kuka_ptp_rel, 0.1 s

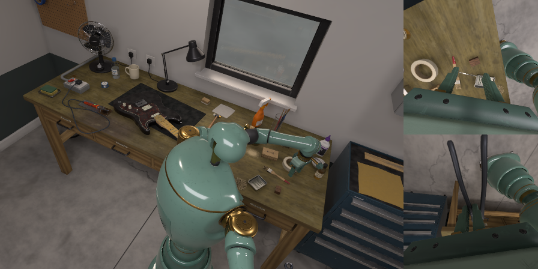R joints 93 123 -90 128 135 -94 148, 227 -462 146, 13 30 -95, -89 45 1, 9. L joints 93 -8 -69 43 118 -128 12, 567 -28 189, 0 -1 -100, -99 -13 0, 54. Torso joints 367. Base. Camera -355 -533 1225, 38 61 -69, 90 -42 12

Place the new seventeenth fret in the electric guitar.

R: GRIP(0.4)
L: PTP_REL {A1 -0.01, A2 -0.25, A3 0.30, A4 -0.60, A5 -0.22, A6 -0.10, A7 -1.95}
L: GRIP(50.9)
